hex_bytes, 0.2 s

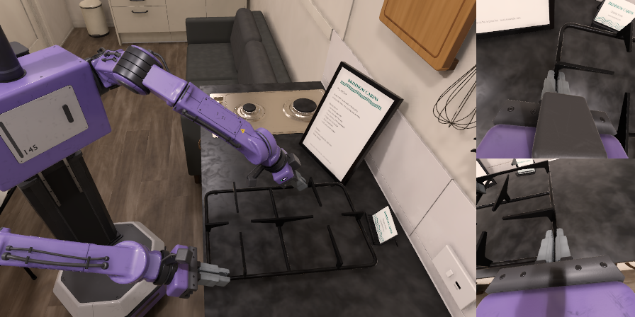R -25 686 317, 86 50 9, 11 0 -99, 8. L 193 684 597, 64 76 7, 11 0 -99, 8. Camera 743, 1 70 72, 100 -2 0

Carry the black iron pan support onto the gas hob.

84968876782F7F07DDFF47DB6477338258107D3FFD
